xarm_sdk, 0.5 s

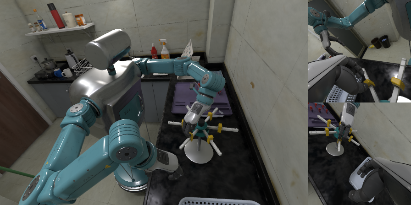R 489 -309 312, -24 -9 -97, 84 47 -26, 52, tips 15 14 124, 21 80 125, 4 80 125. L 524 -76 267, -4 -4 -100, 29 96 -5, 25, tips 15 -27 125, 24 -66 126, 7 -66 126. Base. Camera 620 -475 766, -42 66 -62, 89 44 -14
right.set_servo_cartesian([489.4, -309.0, 312.5, -165.0, -2.2, 118.7])
right.set_gripper_position(459)
right.move_thumb(15.0, 13.5, 124.1)
right.move_index(21.1, 80.2, 125.3)
right.move_middle(4.1, 80.4, 124.9)
left.set_servo_cartesian([524.1, -75.9, 267.0, -177.2, -1.2, 163.2])
left.set_gripper_position(217)
left.move_thumb(14.9, -26.7, 124.7)
left.move_index(23.7, -66.1, 125.9)
left.move_middle(6.9, -66.3, 125.9)
base.move(0.0, 0.0, 0.0)

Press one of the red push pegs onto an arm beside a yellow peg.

right.set_servo_cartesian([489.4, -309.0, 312.4, -165.0, -2.2, 118.7])
right.set_gripper_position(460)
right.move_thumb(14.8, 13.7, 124.0)
right.move_index(21.1, 79.9, 125.0)
right.move_middle(4.1, 80.5, 124.8)
left.set_servo_cartesian([510.1, 23.1, 299.2, -177.5, -1.1, 166.7])
left.set_gripper_position(203)
left.move_thumb(14.9, -27.8, 124.7)
left.move_index(24.0, -65.3, 125.8)
left.move_middle(6.9, -66.7, 125.9)
base.move(-0.1, 0.2, 0.0)
